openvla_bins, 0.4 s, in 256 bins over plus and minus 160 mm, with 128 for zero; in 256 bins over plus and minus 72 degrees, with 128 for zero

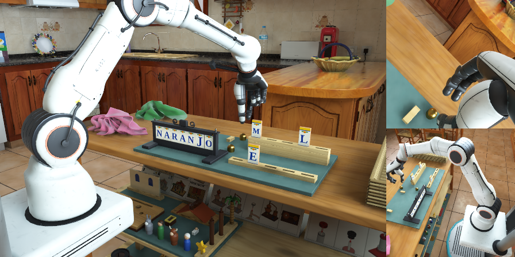R 193 -46 1258, 1 96 29, 33 -28 90, 37, tips 21 37 176, 33 96 177, 9 96 178, -14 57 94, -31 55 85. Camera 425, -1 -96 -29

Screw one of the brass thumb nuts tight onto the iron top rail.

128 137 131 128 128 128 70 128 128 128 128 128 128 128 128 128 128 128 128 128 128 128
